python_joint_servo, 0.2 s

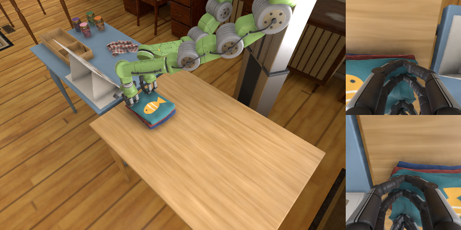R joints -16 8 22 70 138 119 33, 526 -72 64, 6 0 -100, -54 84 -4, 0, tips 19 -2 145, 18 7 146, -18 2 145, -18 -7 146. L joints -18 47 5 29 158 92 -67, 634 -5 65, 3 -10 -99, 54 -83 11, 0, tips 18 4 147, 18 -5 148, -18 -4 148, -18 5 148. Torso joints 785. Base. Camera 561 864 972, -11 -62 -78, -98 22 -4
right.servo_j([-0.285, 0.146, 0.382, 1.220, 2.417, 2.080, 0.574])
right.gripper.move(0.000)
right.move_thumb(0.019, -0.002, 0.145)
right.move_index(0.018, 0.007, 0.146)
right.move_middle(-0.018, 0.002, 0.145)
right.move_ring(-0.018, -0.007, 0.146)
left.servo_j([-0.315, 0.812, 0.096, 0.503, 2.753, 1.606, -1.176])
left.gripper.move(0.000)
left.move_thumb(0.018, 0.004, 0.147)
left.move_index(0.018, -0.005, 0.148)
left.move_middle(-0.018, -0.004, 0.148)
left.move_ring(-0.018, 0.005, 0.148)
torso.move(0.785)
base.move(0.000, 0.000, 0.000)

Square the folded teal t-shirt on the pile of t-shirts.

right.servo_j([-0.278, 0.150, 0.380, 1.216, 2.418, 2.076, 0.568])
right.move_thumb(0.019, 0.023, 0.128)
right.move_index(0.018, -0.029, 0.120)
right.move_middle(-0.018, -0.033, 0.119)
right.move_ring(-0.018, 0.028, 0.121)
left.servo_j([-0.319, 0.846, 0.067, 0.480, 2.763, 1.583, -1.164])
left.move_thumb(0.018, -0.024, 0.128)
left.move_index(0.018, 0.037, 0.117)
left.move_middle(-0.018, 0.037, 0.116)
left.move_ring(-0.018, -0.037, 0.117)
torso.move(0.783)
